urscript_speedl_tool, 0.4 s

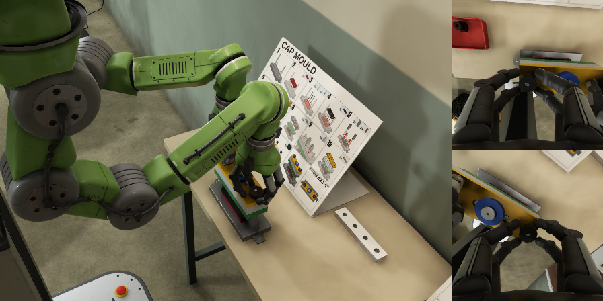R 82 780 696, 0 100 0, 86 0 -51, 24, tips 19 -19 146, 18 21 146, -18 21 146, -18 -20 146. L 19 780 821, 0 100 0, 49 0 -87, 23, tips 19 19 147, 18 -20 147, -18 -20 147, -18 20 147. Base. Camera 920, 1 68 73, 100 -2 0

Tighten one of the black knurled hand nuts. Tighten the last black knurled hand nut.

speedl(in_tool([0.000, 0.000, 0.000, 0.00, 0.00, -0.31]), a=5) # right
rq_move(210) # right
set_thumb([0.000, 0.000, 0.000]) # right
set_index([0.000, 0.000, 0.000]) # right
set_middle([0.000, 0.000, 0.000]) # right
set_ring([0.000, 0.000, 0.000]) # right
speedl(in_tool([0.000, -0.001, -0.001, 0.00, 0.00, -0.30]), a=5) # left
rq_move(209) # left
set_thumb([0.000, 0.000, 0.000]) # left
set_index([0.000, 0.000, 0.000]) # left
set_middle([0.000, 0.000, 0.000]) # left
set_ring([0.000, 0.000, 0.000]) # left
set_base([0.000, 0.000, 0.000])
